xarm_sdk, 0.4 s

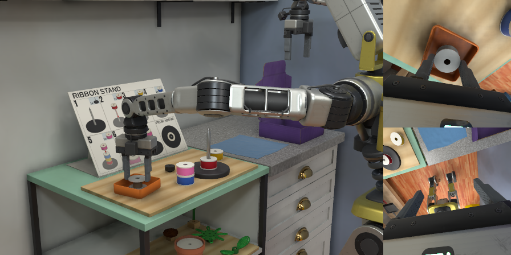R 378 -141 1245, 0 0 -100, 0 -100 0, 110. L 518 472 928, 0 0 -100, -89 -45 0, 54. Base. Camera -513 1303 1412, 68 -69 -25, -72 -70 0
right.set_servo_cartesian([378.0, -141.4, 1245.0, -180.0, 0.0, 0.0])
right.set_gripper_position(850)
left.set_servo_cartesian([518.2, 471.8, 927.6, 180.0, 0.1, -63.3])
left.set_gripper_position(417)
base.move(0.0, 0.0, 0.0)

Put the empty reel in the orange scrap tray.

left.set_servo_cartesian([518.0, 471.8, 923.0, 179.9, 0.1, -63.9])
left.set_gripper_position(533)
